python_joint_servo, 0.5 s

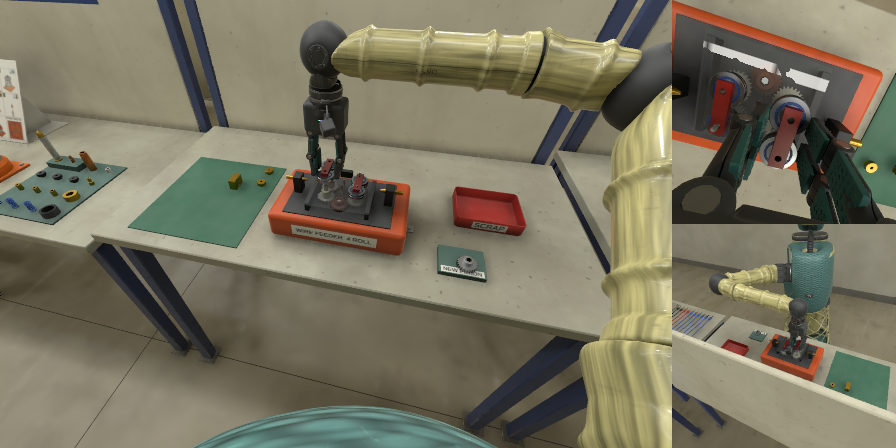R joints 111 36 81 104 107 90 -92, 707 -67 158, 0 0 -100, 35 93 0, 39. Torso joints 501. Base. Head -7 44. Camera 132 -11 533, 71 -9 -70, -13 -99 0
arm.servo_j([1.936, 0.621, 1.421, 1.814, 1.870, 1.563, -1.609])
arm.gripper.move(0.039)
torso.move(0.501)
base.move(0.000, 0.000, 0.000)
head.move(-0.129, 0.770)

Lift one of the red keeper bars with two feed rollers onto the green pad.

arm.servo_j([1.930, 0.433, 1.442, 1.645, 1.893, 1.573, -1.587])
arm.gripper.move(0.030)
torso.move(0.499)
